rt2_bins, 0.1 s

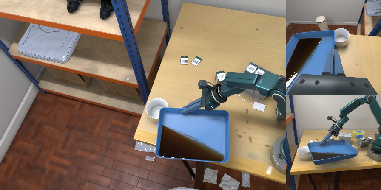R 318 268 108, 28 71 -64, 82 -53 -23, 3. Camera -128 490 1220, 47 -9 -88, -43 -89 -14

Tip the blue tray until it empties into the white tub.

0 128 128 128 128 129 128 255
